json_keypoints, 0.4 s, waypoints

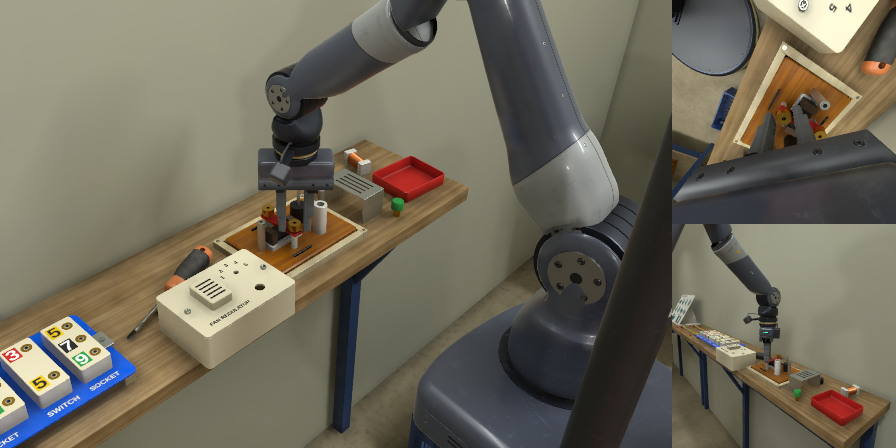R 501 94 66, 1 0 -100, 58 82 1, 27. Base. Camera -242 671 720, 61 -55 -57, -64 -76 4
{"arm": {"points": [499.8, 93.4, 185.9, 486.9, 74.3, 65.8, 514.3, 113.1, 66.1]}, "base": [0.0, 0.0, 0.000]}

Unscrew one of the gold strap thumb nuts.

{"arm": {"points": [499.5, 93.2, 185.7, 476.8, 94.0, 65.5, 524.2, 93.0, 65.9]}, "base": [-0.2, 0.0, 0.000]}
